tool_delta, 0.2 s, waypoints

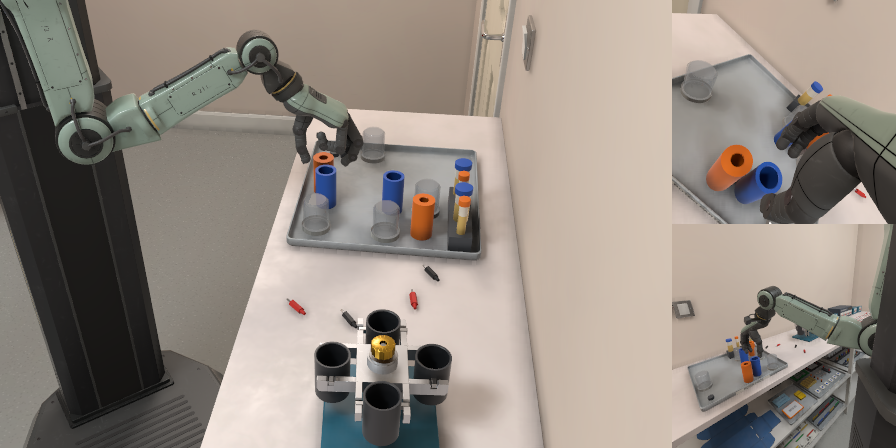R -19 759 1292, 0 100 -1, 100 0 2, 60, tips 19 16 148, 31 96 150, 8 96 150, -13 49 79. Base. Camera 883, 0 58 81, 100 0 0

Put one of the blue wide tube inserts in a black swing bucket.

R500500507500501499498t500501500i500499500m500498500r500500500
